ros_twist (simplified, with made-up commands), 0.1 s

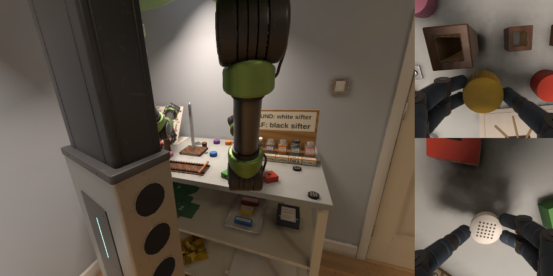R 522 -4 52, 0 0 -100, -91 42 0, 33, tips 0 -24 145, 12 26 147, -12 26 146. L 529 625 59, 0 0 -100, -9 100 0, 40, tips 0 29 145, 12 -28 146, -12 -28 147. Base. Camera -277 -403 478, 73 61 -31, 63 -78 -6

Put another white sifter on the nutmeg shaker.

right_twist: {linear: {x: 0.126, y: -0.092, z: 0.069}, angular: {x: 0.00, y: 0.00, z: 0.00}}
right_gripper: {position: 0.018}
right_thumb: {thumb_x: 0.000, thumb_y: 0.000, thumb_z: 0.000}
right_index: {index_x: 0.000, index_y: 0.000, index_z: 0.000}
right_middle: {middle_x: 0.000, middle_y: 0.000, middle_z: 0.000}
left_twist: {linear: {x: 0.020, y: -0.111, z: 0.148}, angular: {x: -0.08, y: -0.12, z: -0.21}}
left_gripper: {position: 0.025}
left_thumb: {thumb_x: 0.000, thumb_y: 0.000, thumb_z: 0.000}
left_index: {index_x: 0.000, index_y: 0.000, index_z: 0.000}
left_middle: {middle_x: 0.000, middle_y: 0.000, middle_z: 0.000}
cmd_vel: {linear: {x: 0.000, y: 0.000}, angular: {z: 0.00}}
